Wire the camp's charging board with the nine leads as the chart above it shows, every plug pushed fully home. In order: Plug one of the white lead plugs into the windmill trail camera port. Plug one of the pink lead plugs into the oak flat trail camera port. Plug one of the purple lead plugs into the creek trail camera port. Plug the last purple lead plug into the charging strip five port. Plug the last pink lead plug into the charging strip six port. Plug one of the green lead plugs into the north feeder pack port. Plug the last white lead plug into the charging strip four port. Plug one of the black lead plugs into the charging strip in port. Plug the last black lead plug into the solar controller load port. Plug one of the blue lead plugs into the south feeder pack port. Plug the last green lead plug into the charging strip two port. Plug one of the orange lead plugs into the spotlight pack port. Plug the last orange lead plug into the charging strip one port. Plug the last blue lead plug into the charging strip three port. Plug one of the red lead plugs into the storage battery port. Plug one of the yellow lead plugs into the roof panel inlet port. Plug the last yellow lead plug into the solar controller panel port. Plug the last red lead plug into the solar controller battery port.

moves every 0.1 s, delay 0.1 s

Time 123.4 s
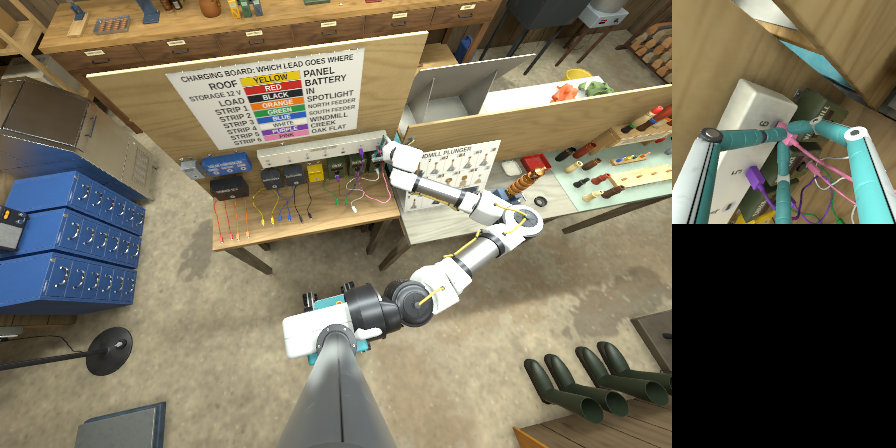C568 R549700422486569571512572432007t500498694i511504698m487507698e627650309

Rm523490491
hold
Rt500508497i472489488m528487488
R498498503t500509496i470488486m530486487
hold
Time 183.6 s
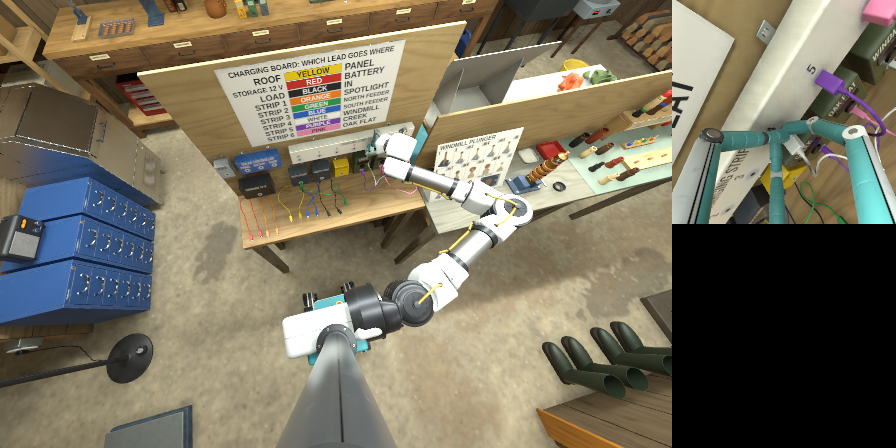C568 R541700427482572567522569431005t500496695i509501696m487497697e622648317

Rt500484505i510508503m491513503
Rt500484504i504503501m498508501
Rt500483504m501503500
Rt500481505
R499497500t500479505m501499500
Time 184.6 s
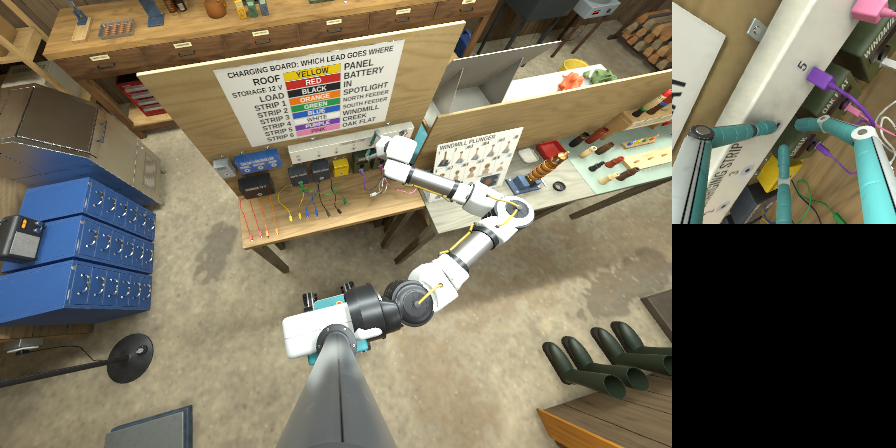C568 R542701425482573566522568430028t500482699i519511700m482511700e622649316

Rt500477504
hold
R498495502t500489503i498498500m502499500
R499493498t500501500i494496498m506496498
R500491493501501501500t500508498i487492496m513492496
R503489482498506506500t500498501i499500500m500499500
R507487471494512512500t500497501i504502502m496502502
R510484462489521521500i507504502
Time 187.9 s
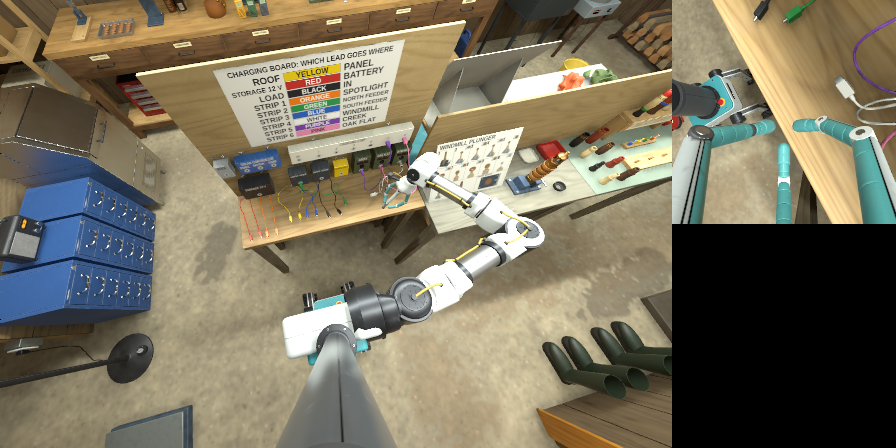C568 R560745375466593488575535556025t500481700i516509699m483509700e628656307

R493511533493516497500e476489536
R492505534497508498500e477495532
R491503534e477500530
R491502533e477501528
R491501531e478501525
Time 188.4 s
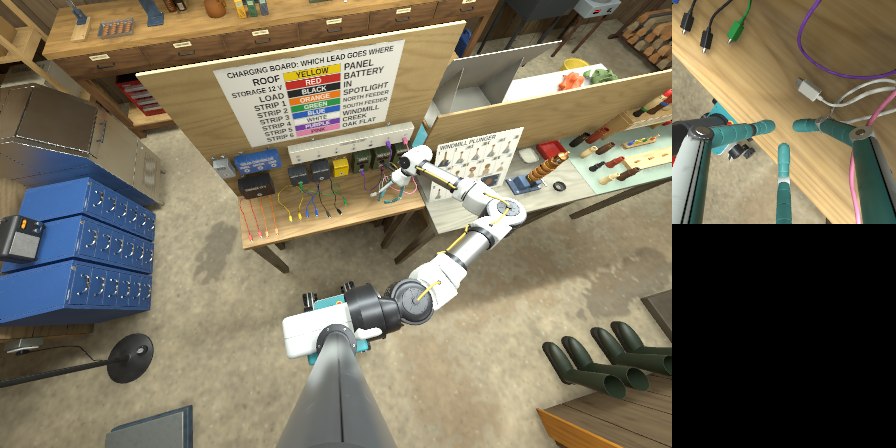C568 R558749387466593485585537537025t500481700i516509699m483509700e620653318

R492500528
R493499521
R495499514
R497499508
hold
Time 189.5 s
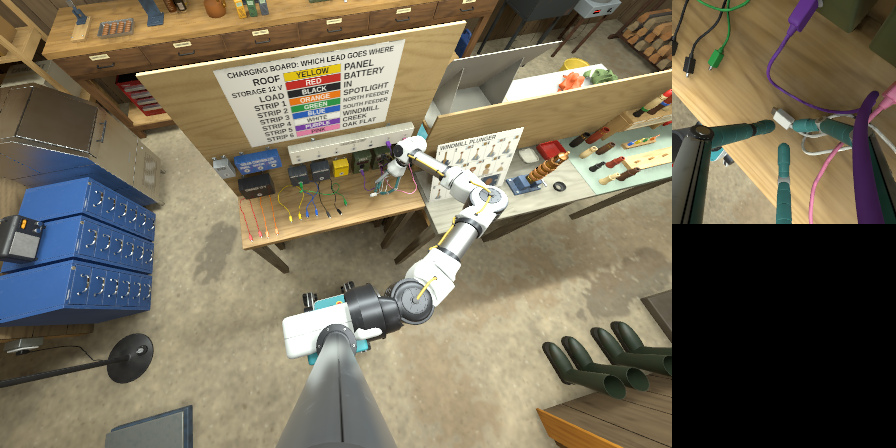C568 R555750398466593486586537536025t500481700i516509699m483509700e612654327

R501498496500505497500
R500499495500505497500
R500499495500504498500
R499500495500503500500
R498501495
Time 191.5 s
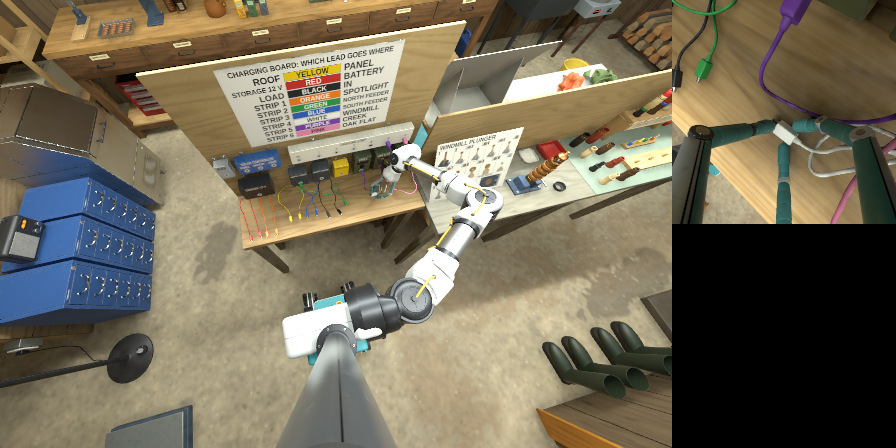C568 R550759398464592488588538530025t500481700i516509699m483509700e611657327

Rt500503500i498499500m503499500
Rt500503499i497498499m504498499
Rt500509497i489494496m511494496
Rt500515495i481489493m519489492
R499498497t500518494i477487491m523487490
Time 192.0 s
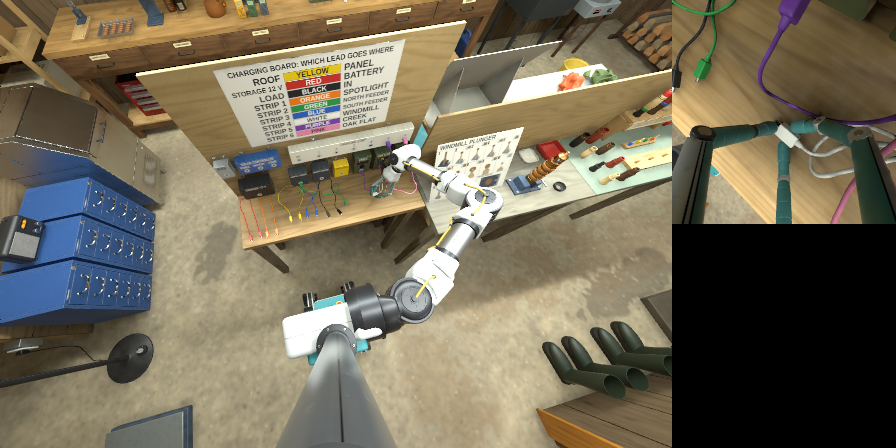C568 R550759398464592488588538530013t500489697i513506698m488505698e611657327

R498499492499500501500i477489491m522489491
R498499486499500503500i478491491
R497499476498500505500t500506498i482494494m517495494e512499488
R497499467498500507500t500504499i485495495m514497496
R496499461497500508500t500503499i487496496m513497496
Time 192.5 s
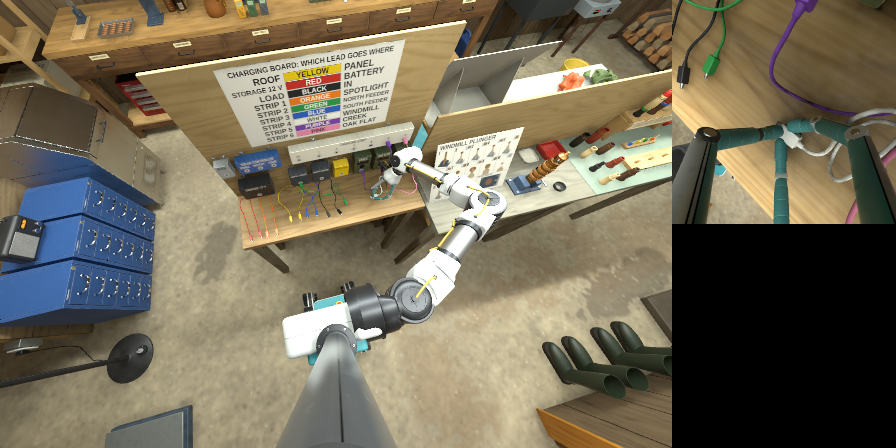C568 R550758393461591487586541529009t500493696i513503698m489502697e614657325

R496499460497500508500t500502500i488497497m511498497
R496499466497500507500t500500501i490498497m509499498
R496499473498500506500t500499501i492499498m507500499
R497499483t500498501i493500499m506501499
Ri494500499m506501499
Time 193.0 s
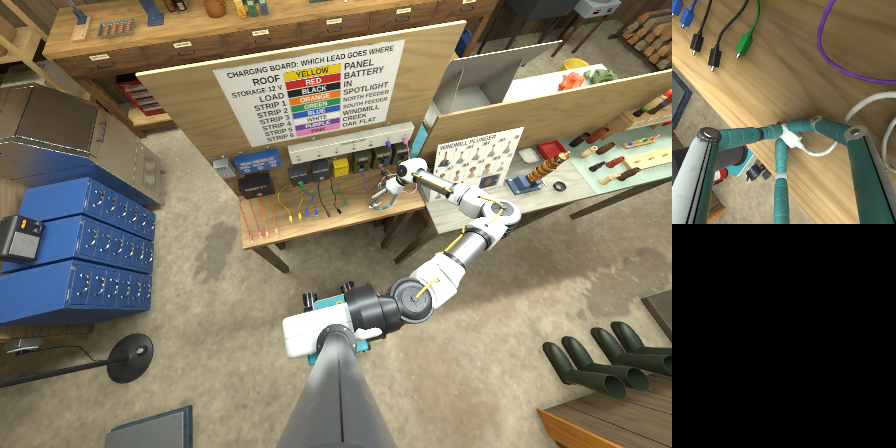C568 R548758380452586484582551527010t500492697i513504699m488503698e621657317

Rt500497501i496501499m504502499
Rt500494501i499503499m500504500
Rt500492501i501504500m497505500
Ri502504500m497504501
Rt500497501i501503501m497503501
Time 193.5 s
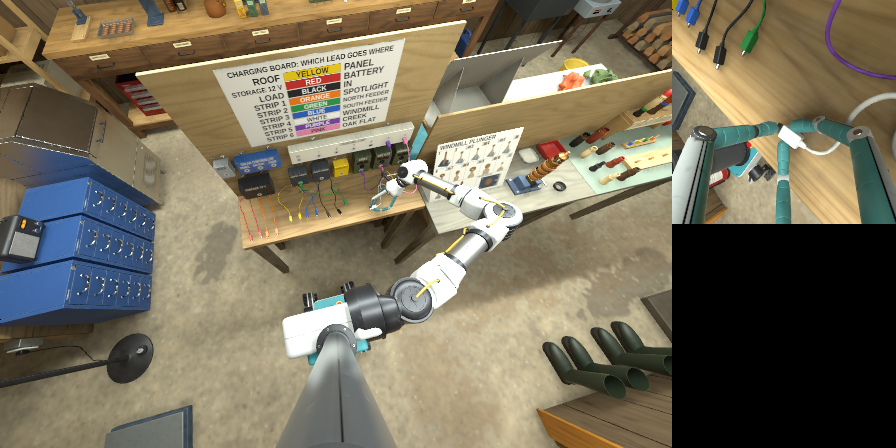C568 R547758379451586484581552527020t500484699i515507699m486508699e622657316

R500499498499500501500m499501501
R501501500498500506500
R502503501496500511500
R502503502497500511500
Ri500501500m500501500
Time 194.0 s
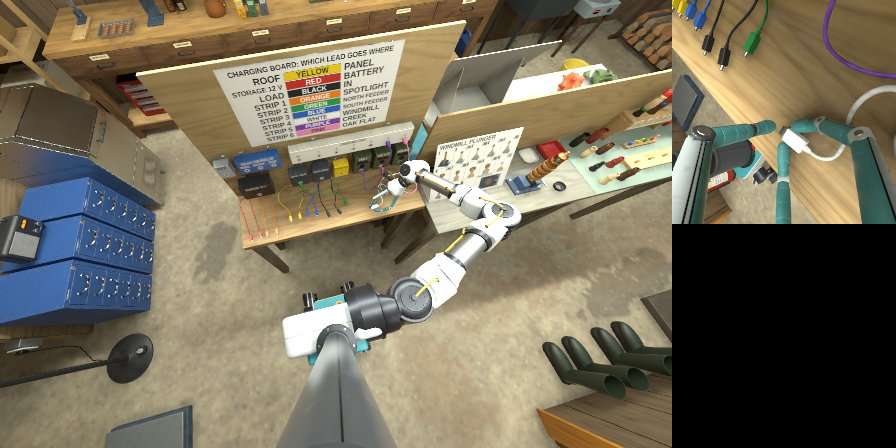C568 R548758379445582482578558526023t500482700i515508699m484508700e622658316

R499500499
Ri502502501m501503500
hold
Ri503502501m501503500
hold
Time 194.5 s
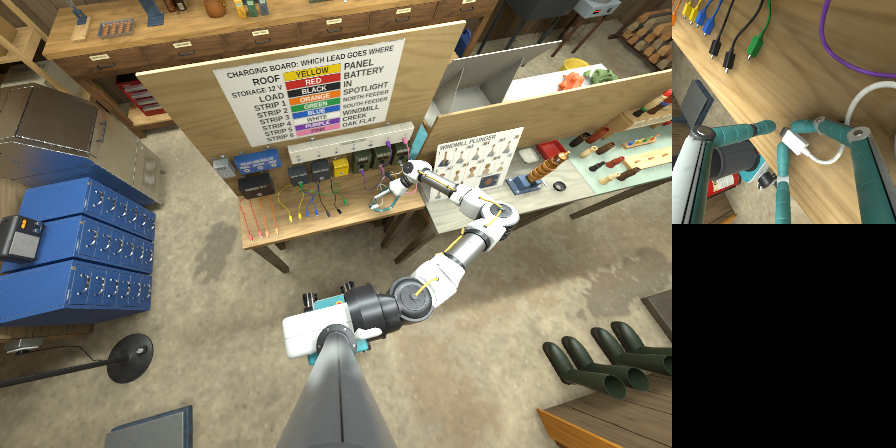C568 R548758379442579481575561525022t500482700i514508699m484508699e621659317

R499500499500500500500i503503501
Rm500503501
hold
Ri503503501m500504501
hold
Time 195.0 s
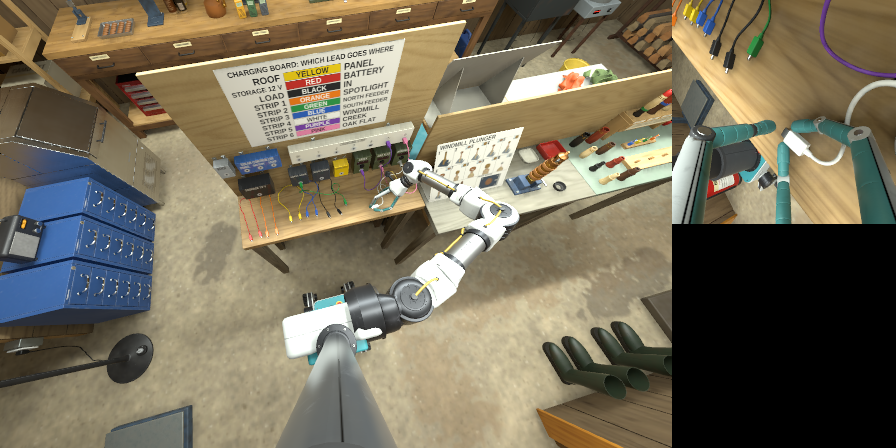C568 R548758379441579481575562525022t500482700i515508699m485508699e621660317

hold
R507500502501499497500t500499500i504504501m499505501
R514500505501498495500
R515500505i504505501m498505501
Rm498505501
Ri502505501m498505501
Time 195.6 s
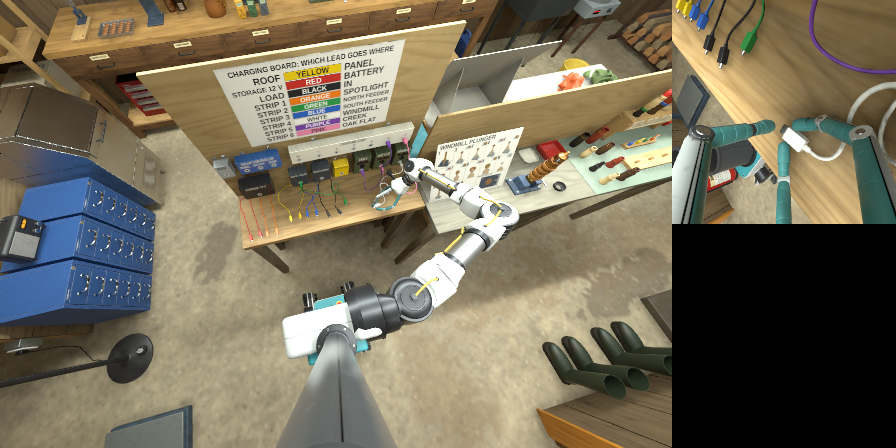C568 R551758381444581481576559526024t500481700i517508699m485508699e621659317

hold
Rm497506501
Rt500504500i496500501m502500501
Rt500506498i493498498m506497498
R500501499t500512496i485493495m515492495
Rt500518493i477488490m523487490
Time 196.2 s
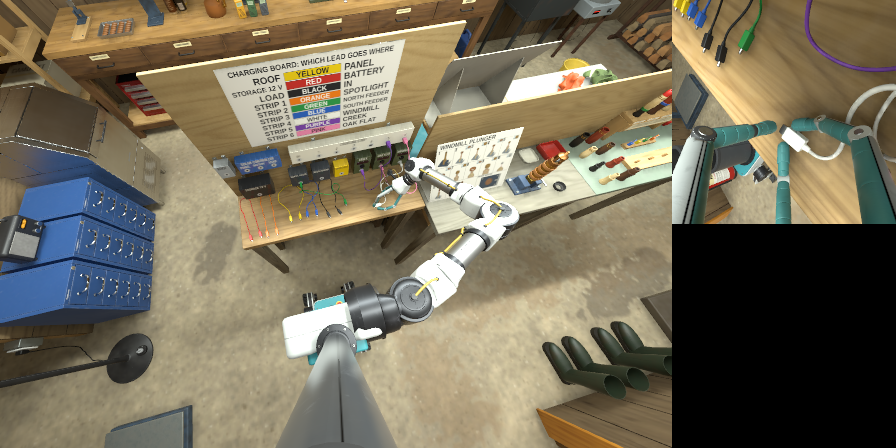C568 R552758381445581480577558527019t500485699i515507699m486507699e621659317

R499498499t500515495i478489491m523488491
R499495499t500509498i482493494m518492494
R499493499t500511496i479491492m521491492
R499490499t500512495i477490491m523490490
R499489498t500513495i476490491m524489490
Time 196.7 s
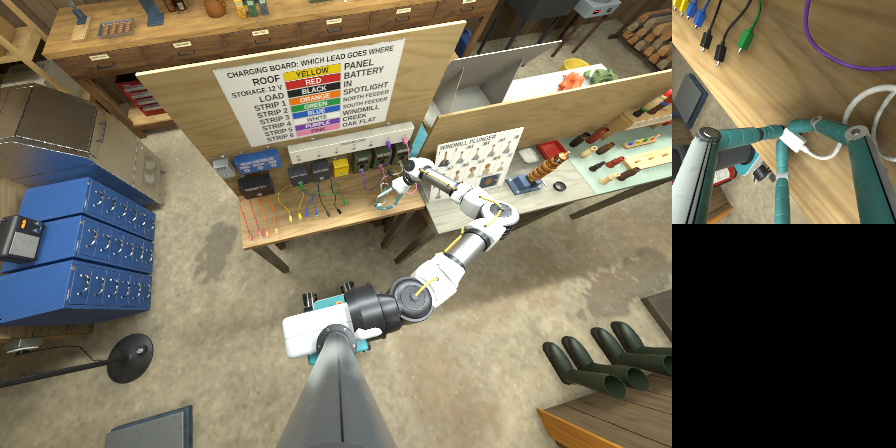C568 R552758381445581480577558527009t500492697i513504698m489504698e621659317

R499489498
R499491498
R499492499
R499494499
R499495499
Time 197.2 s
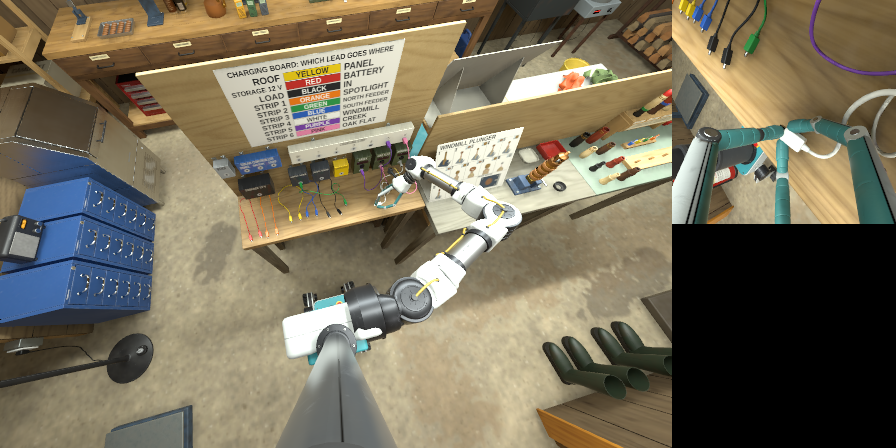C568 R552755381445581481577558527009t500493696i513504698m489504698e622658316

hold
hold
hold
R499506498e497500504
R499512498m523489490
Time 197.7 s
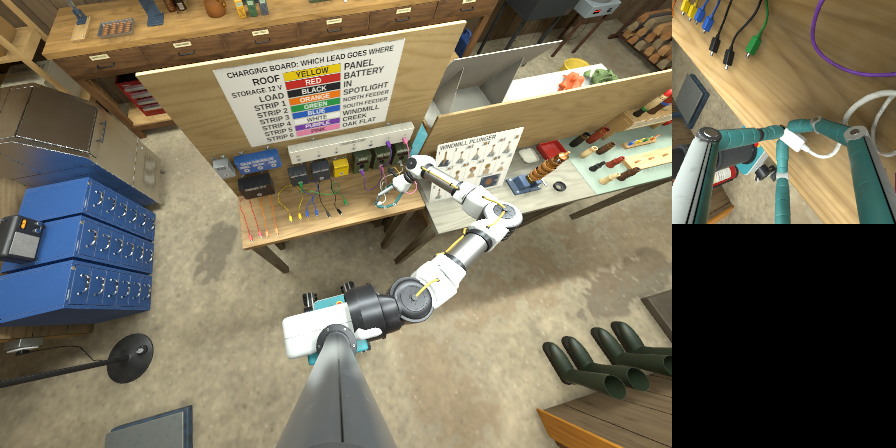C568 R552754381445581480577558527009t500493696i513504698m489504698e622658316

R499513498t500506498i483494494m517493494
Rt500495501i495501498m504500498
Rt500488503i504506501m495505501
Rt500487503i505507501m494506501
Ri505506501m494506501
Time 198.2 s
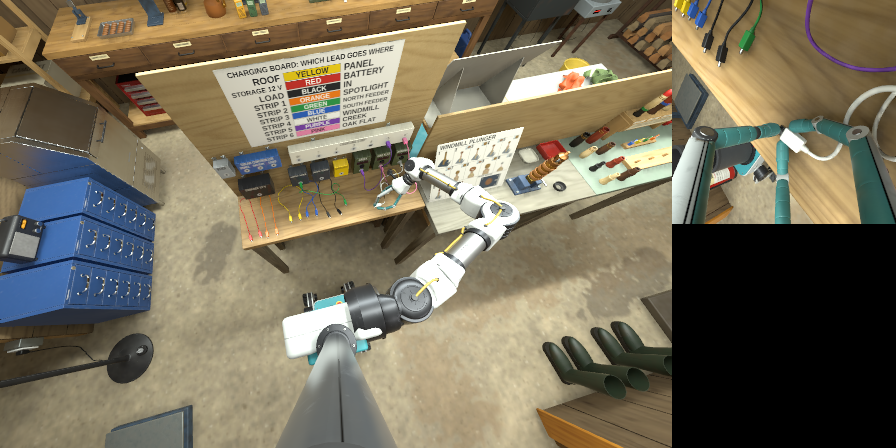C568 R552758381445581480577558527019t500485699i515507699m486507699e621659317

Rt500497500i503503500
Ri501500500m499501500
R500497499
R500490499
R500483499i499500500
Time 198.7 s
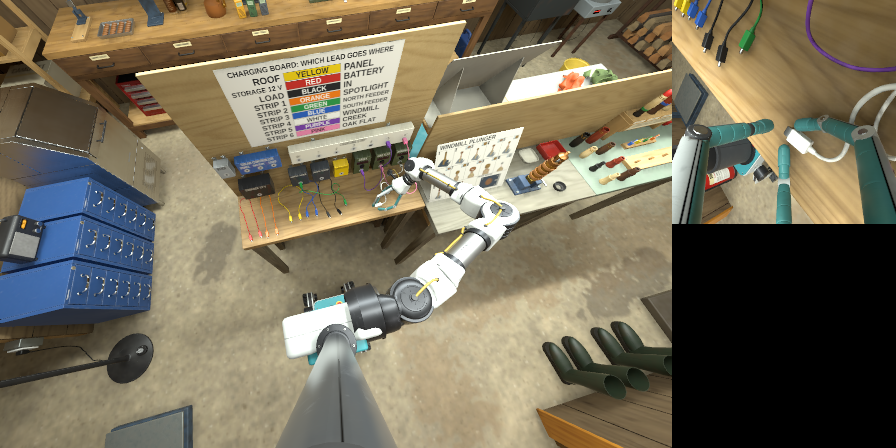C568 R552758381445581480577558527029t500479699i519510699m482511699e621659317

R499483499
hold
hold
hold
hold
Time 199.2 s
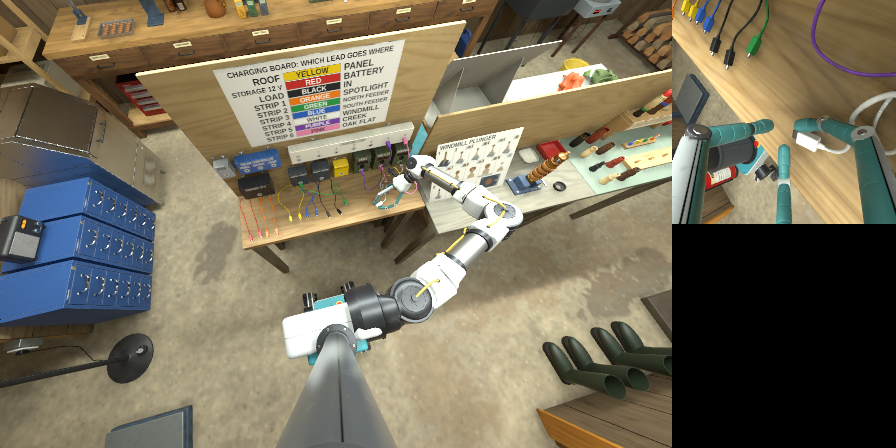C568 R552754381445581480577558527029t500479699i518510699m482511699e622657316

R500497495m501499500
R501497491t500505499i493496498m507496498
R504495486t500501500i499499500m502499500
R506492483t500505499i494496498m506496498
R509489484501500501500t500499501i503501501m497501501
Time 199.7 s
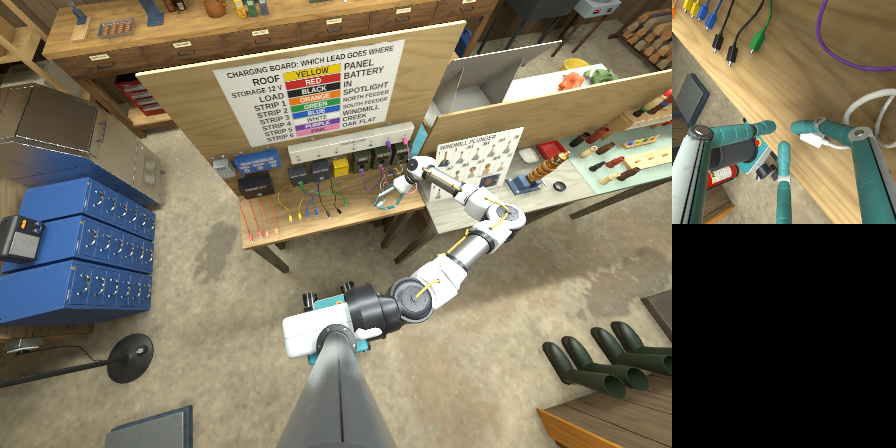C568 R553753378445581481577558527021t500482699i514508698m486508699e624657312

R510488487
R511489495
R511492503i501501501
R510496510500499499500
R509500513
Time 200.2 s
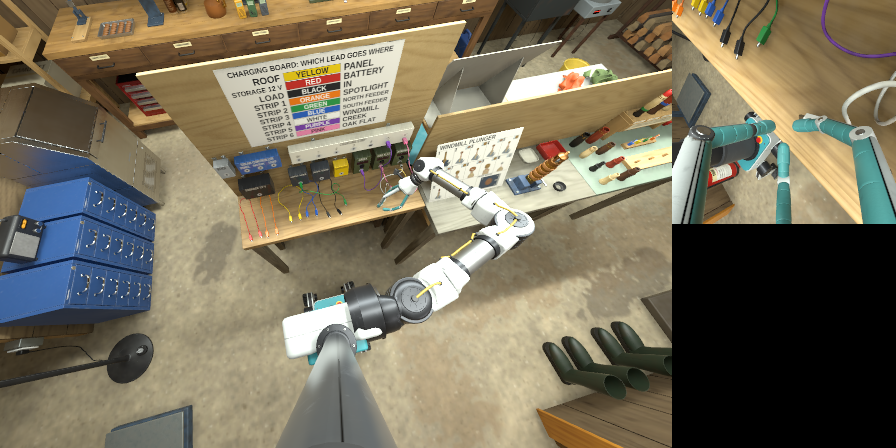C568 R557749377444581481576559527025t500482700i517509699m484509699e627656309

R507503513
R505504510
R503502506
hold
R500499500
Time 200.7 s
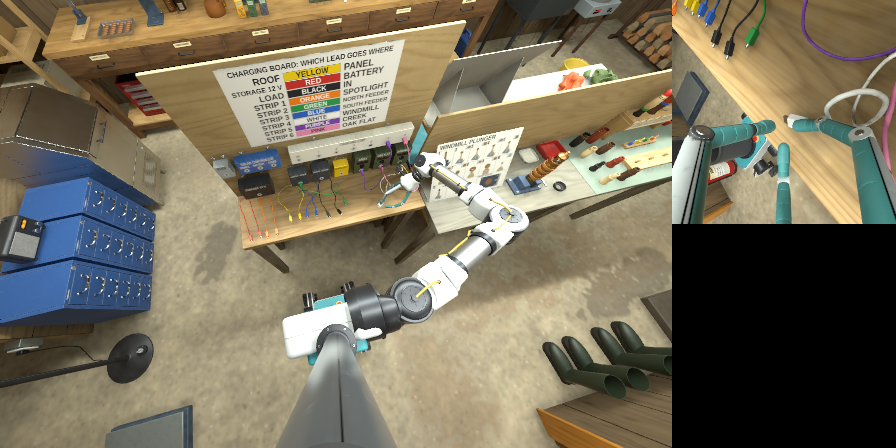C568 R560751381445581481577558528025t500482700i516509700m484509699e624657312

hold
hold
hold
hold
R499496495501498499500
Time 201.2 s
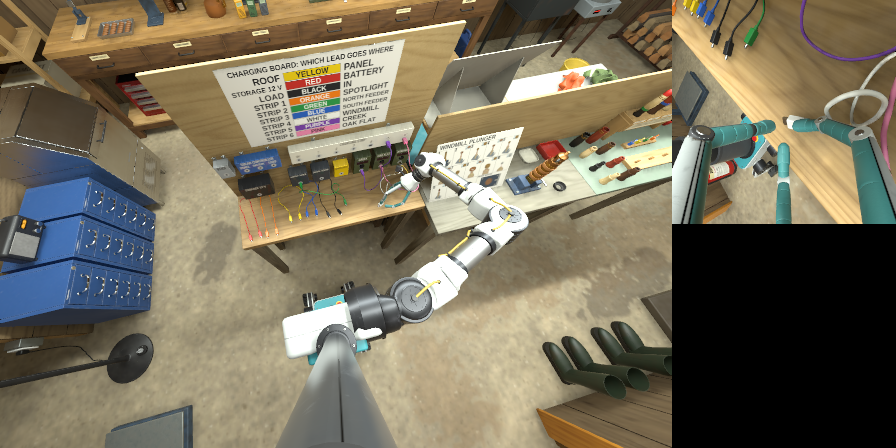C568 R560751381445581481577558528025t500482700i516509700m484509699e624657312

R499493491503494499500
R501490487506488497500
R503489485507483495500
R505490488507478492500e499493502
R505493493506476490500
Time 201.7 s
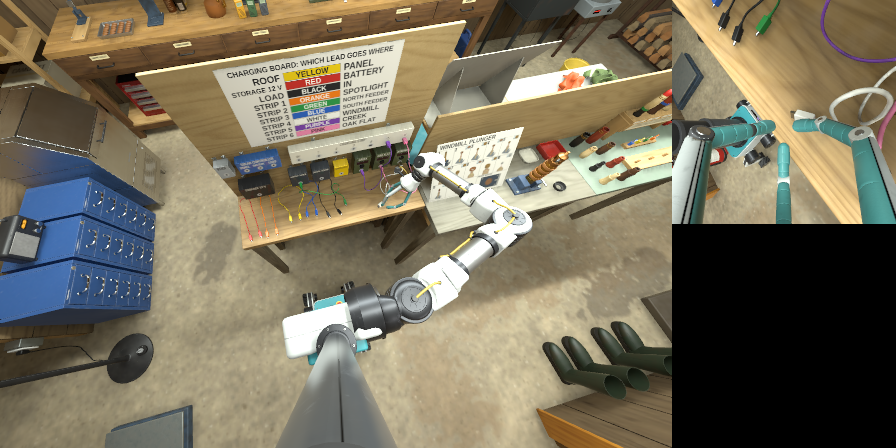C568 R561749377451585479574553541025t500481700i516509700m484509699e625656310

R502497503503477489500
R500501511501481490500
R497503518500487493500
R495503521
R495502518500496498500
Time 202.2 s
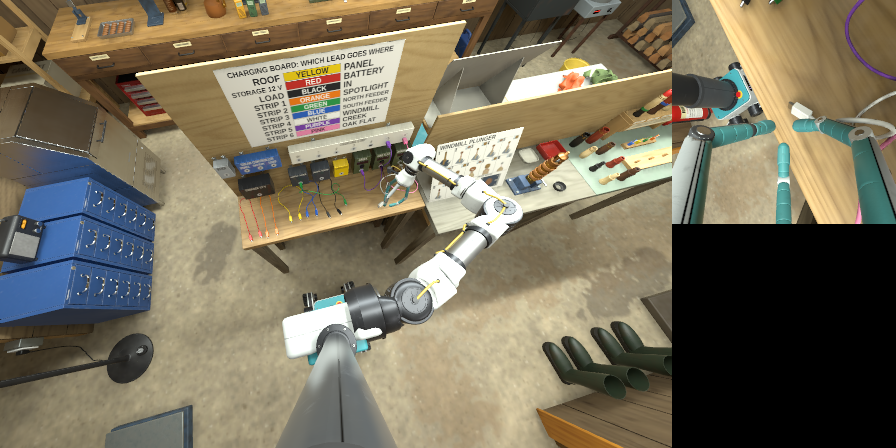C568 R563749381469590471566543562025t500481700i516509700m484509699e618655320

R496501513
R497500507
hold
hold
hold
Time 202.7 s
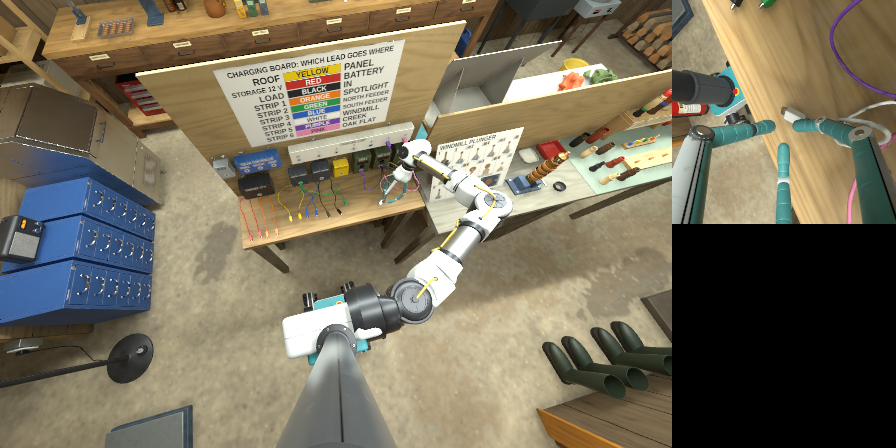C568 R563750384470591470565542563025t500481700i516509700m484509699e615655323

R499499499
hold
hold
hold
R497503499508495506500
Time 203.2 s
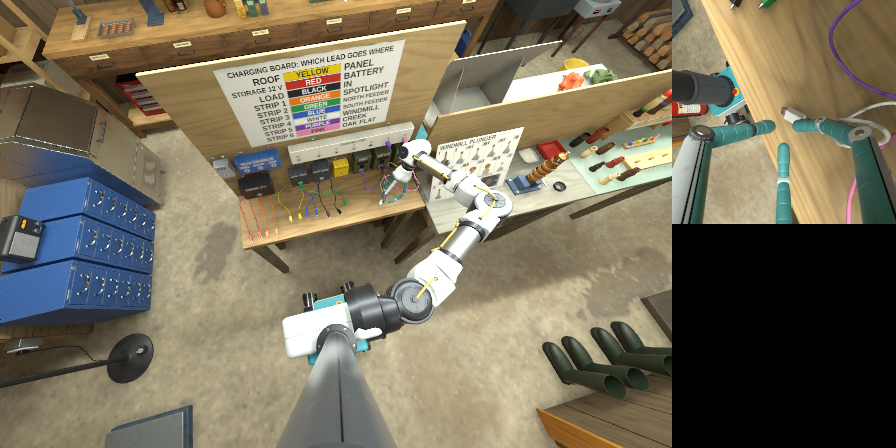C568 R562750385470591470565542563025t500481700i516509700m484509699e615655324

R494507500515490512500
R493511500520485517500
R493512501521484518500
R495514501516488514500
R497515500
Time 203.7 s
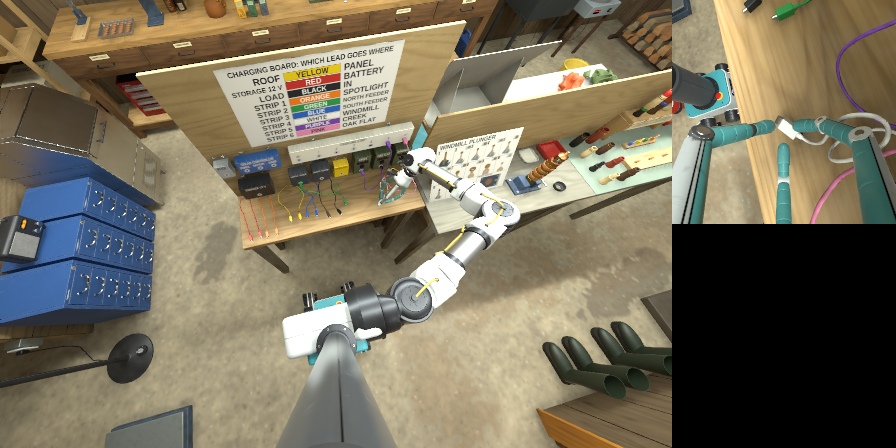C568 R559754386457589484545537582025t500481700i516509700m484509699e621658316

R498512499
Rt500503500i497498500m502499500
R499503499t500503499i496498499m503499499
Rt500509497i489494496m511494497
Rt500501500i499500500m501500500
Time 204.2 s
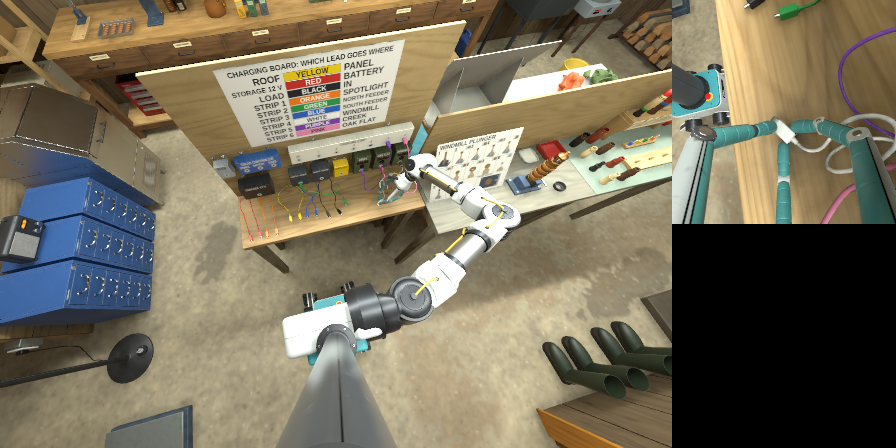C568 R559758387454588486542535584019t500484699i514508699m485508699e622659316

Rt500506498i491495497m508496497
Rt500512496i482491493m517491493
Rt500516494i476487490m522488491
Ri478489491m520490492
R499500498500501499500t500509497i479491492m519492493
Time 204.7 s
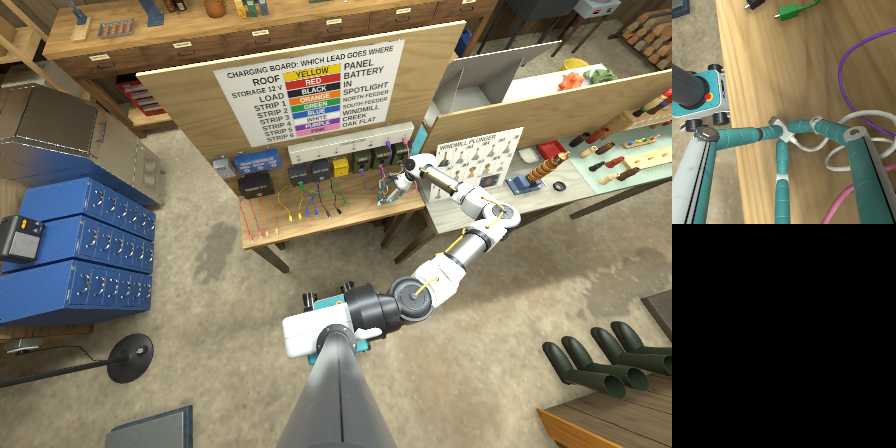C568 R559758387454588486542535584009t500493696i512504698m488504698e622659316

R497501495495506496500t500506499i482493493m517493494e497497504
R496502490489512492500t500504500i484494494m515494495e494495508
R494502484478518489500t500502501i485495495m513495496
R493504480469522489500t500500501i488496496m510496497
R495505480469521496500t500498502i491498498m508498498
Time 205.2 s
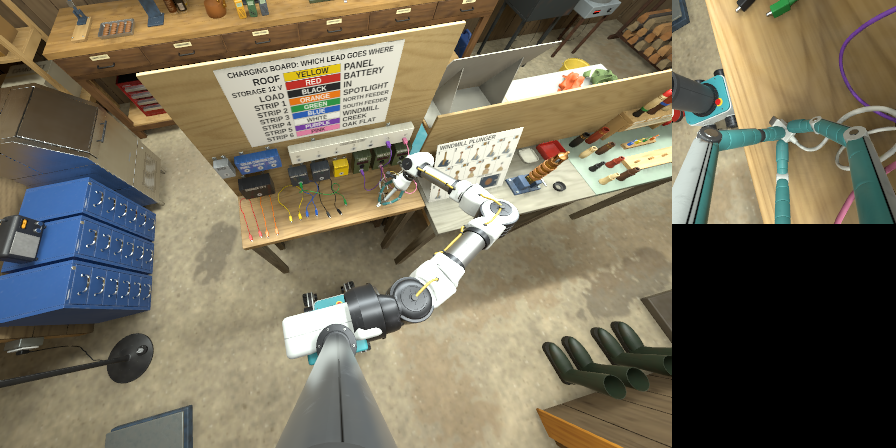C568 R558758384458589479555543572008t500495696i512504699m487505699e620658318

R498505482475518504500t500496502i492499498m506499498
R500503486485512507500t500496502i494500499m505500499
Rt500496502i494500499m504500499
R500498495i495501499m503501500
R499496497t500500501i493500498m505500499
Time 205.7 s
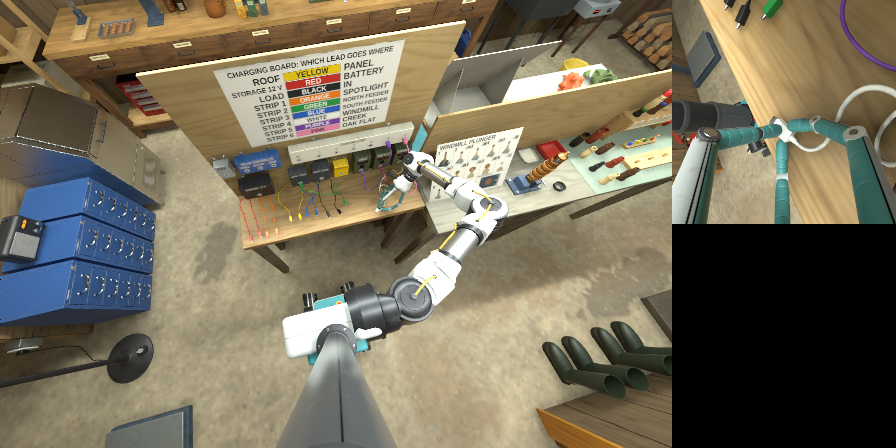C568 R557759378450580465565561546012t500490698i513504699m487505699e616661322

R499493497t500502500i491499498m507499499
R499490498t500504499i490498498m508498498
R499489499t500509496i483493494m516493494
R499489499t500511495i480491492m520491492
R499491499t500510496i479491491m521491491
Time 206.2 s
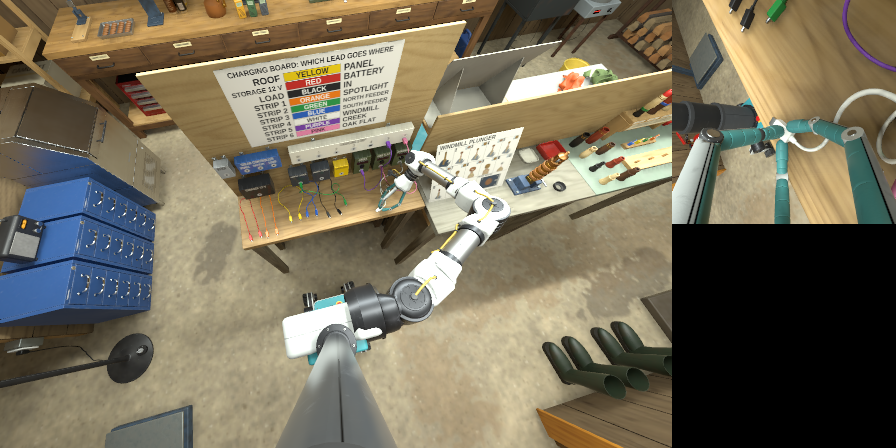C568 R557756377450579465565561545008t500495697i512503699m487504699e617660322

R499492499t500508497i477491490m522491491
R499494499t500508497i476490490m523490490
Rt500509497i475490489m525489490
R499497498t500510496i474489488m526489489
hold
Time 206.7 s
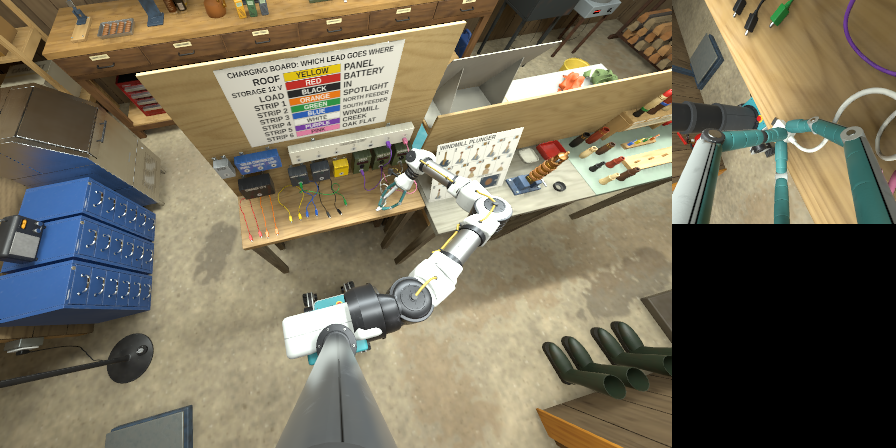C568 R557754378450579465565561545005t500498695i511502699m487503699e617659321

hold
hold
hold
hold
R499504499
R499508499t500508497
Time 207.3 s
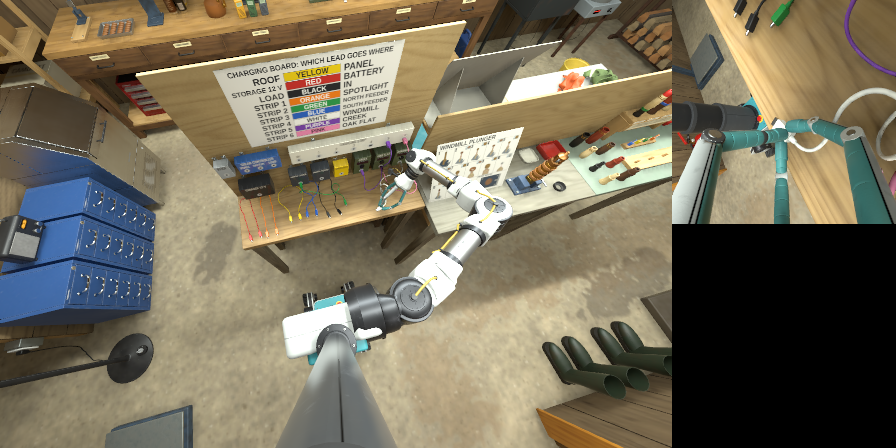C568 R557754377450579465565561545004t500499695i511502699m487504699e617659321

R499508499t500503499i480493492m520492492
Rt500493502i492500497m508499497
R499501499t500486504i501505500m500504500
Rt500485505i502506500m499505500
Rt500490503i501507500
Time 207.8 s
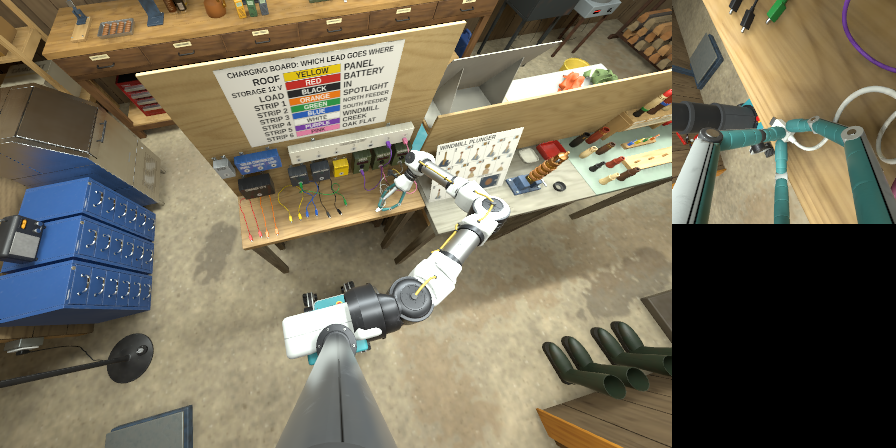C568 R557757377450579465565561545010t500492697i513503699m486504699e617660322

Rt500497501i500504500m500502500
R499502498t500501500m501501500
R498504498m501500500
R498506497m501499500
R497506497
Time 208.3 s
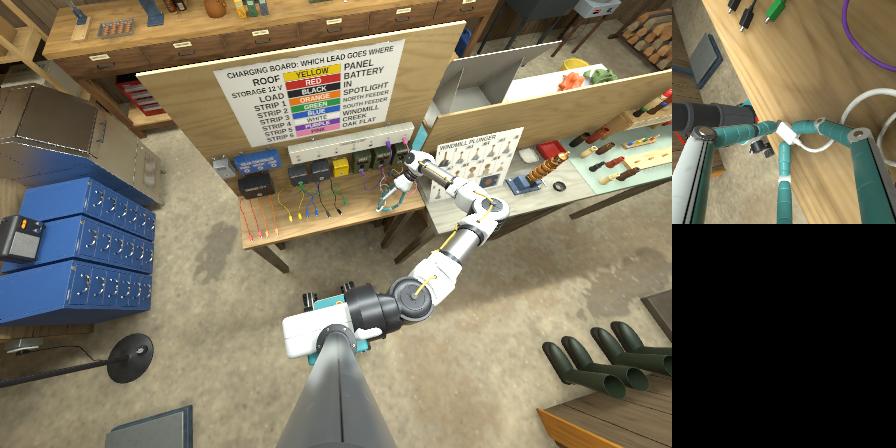C568 R557757377450579465565561545021t500484700i514510700m486509699e616661322

R498504497i499500500m501499500
Ri499500500m501499500
hold
hold
hold
Rm501502501
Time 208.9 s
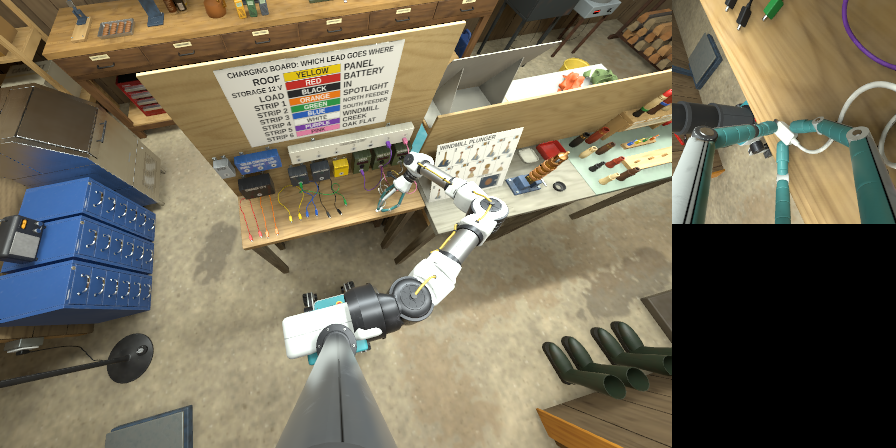C568 R557759377450579465565561546018t500484700i514507699m486506699e616661322

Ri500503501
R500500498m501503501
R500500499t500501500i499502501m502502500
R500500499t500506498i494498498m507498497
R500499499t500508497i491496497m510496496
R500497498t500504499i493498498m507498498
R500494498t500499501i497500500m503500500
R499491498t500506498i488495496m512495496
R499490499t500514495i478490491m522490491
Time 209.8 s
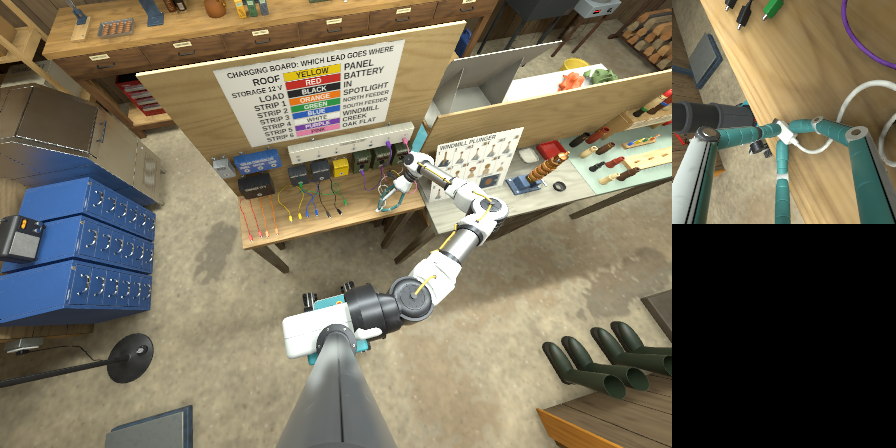C568 R557758377450579465565561545014t500489699i514506699m487505699e617661322

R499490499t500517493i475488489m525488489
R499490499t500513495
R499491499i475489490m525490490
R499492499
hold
